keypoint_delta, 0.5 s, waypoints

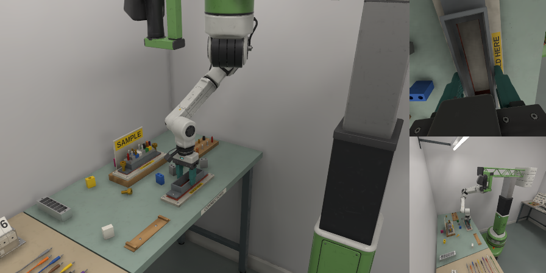R -80 764 1218, 0 100 -1, 84 0 -55, 51. Base. Camera 1614, 0 43 90, 100 1 0

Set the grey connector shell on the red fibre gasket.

R500504500506500496494500504 B500500500
